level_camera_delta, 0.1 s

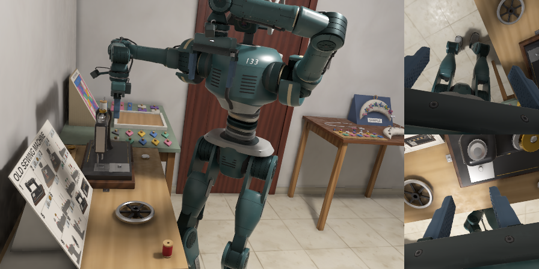R -269 359 1202, -1 100 -1, -22 1 98, 49. L 43 154 966, 0 100 0, -89 0 46, 110. Base. Camera 641, 4 32 95, 99 -13 0

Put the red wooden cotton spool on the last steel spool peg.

R500500499501500500500 L501501498500500500500 B533527501
